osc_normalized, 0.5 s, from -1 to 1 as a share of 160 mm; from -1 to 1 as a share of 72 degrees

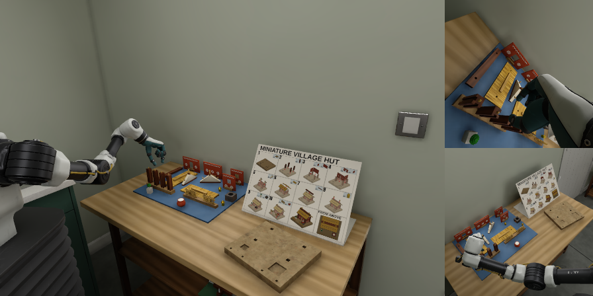R 668 -274 150, -19 -23 -96, 83 -55 -3, 17, tips 15 24 124, 15 69 126, 6 43 75, -10 40 66, -21 39 60. Base. Camera -579 -760 665, 94 12 -33, 11 -99 -5

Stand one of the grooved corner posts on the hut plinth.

[-0.055, 0.120, -0.060, -0.150, 0.069, 0.039, 0.64, 0.000, 0.000, 0.000, 0.000, 0.000, 0.000, 0.000, 0.000, 0.000, 0.000, 0.000, 0.000, 0.000, 0.000, 0.000, 0.000, 0.000, 0.000]
